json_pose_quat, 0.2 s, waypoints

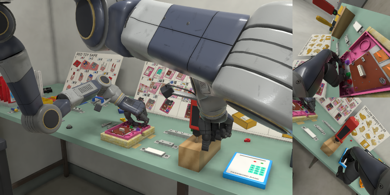R 339 -299 116, 0 0 -100, 99 17 0, 4, tips 18 33 106, 18 61 108, 6 44 74, -10 40 66, -21 39 59. L 548 68 28, 40 -11 -91, -12 98 -17, 1, tips 18 -35 106, 19 -57 108, 6 -43 67, -10 -41 60, -21 -40 54. Base. Camera -266 -518 428, 79 55 -27, 56 -83 -1
{"right": {"position": [0.339, -0.299, 0.116], "rotation": [0.000, 0.644, 0.765, 0.001], "gripper": 0.004, "thumb": [0.018, 0.033, 0.106], "index": [0.018, 0.061, 0.108], "middle": [0.006, 0.044, 0.074], "ring": [-0.010, 0.040, 0.066], "little": [-0.021, 0.039, 0.059]}, "left": {"position": [0.548, 0.068, 0.028], "rotation": [0.199, -0.075, 0.974, -0.074], "gripper": 0.001, "thumb": [0.018, -0.035, 0.106], "index": [0.019, -0.057, 0.108], "middle": [0.006, -0.043, 0.067], "ring": [-0.010, -0.041, 0.060], "little": [-0.021, -0.040, 0.054]}, "base": [0.000, 0.000, 0.000]}

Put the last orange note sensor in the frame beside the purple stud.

{"right": {"thumb": [0.018, 0.032, 0.106], "ring": [-0.010, 0.041, 0.065]}, "left": {"position": [0.548, 0.068, 0.027], "gripper": 0.004, "thumb": [0.018, -0.032, 0.106], "index": [0.018, -0.059, 0.108]}, "base": [0.000, 0.000, 0.001]}
